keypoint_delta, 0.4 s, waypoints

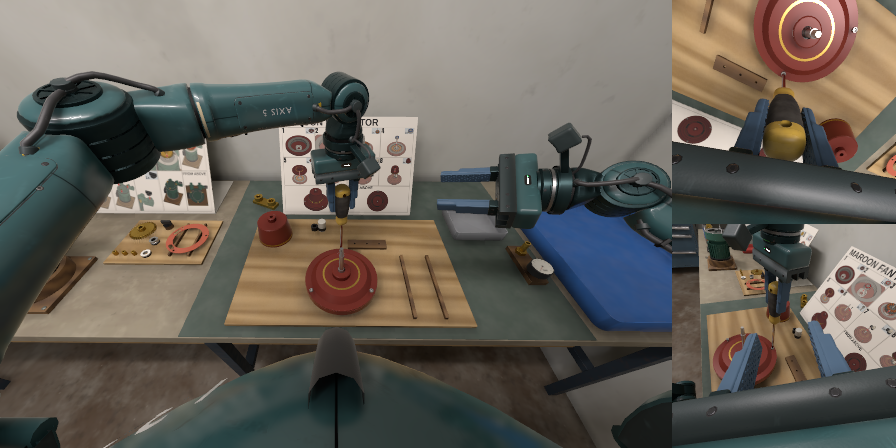R 191 246 332, -88 28 38, 29 -32 90, 50. L 12 326 393, 0 100 0, -97 0 -25, 32. Base. Head 0 45. Camera 1337, 0 70 71, 100 0 0

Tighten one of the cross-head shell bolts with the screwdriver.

R500500501 L500496499512500523486500480 B500500500
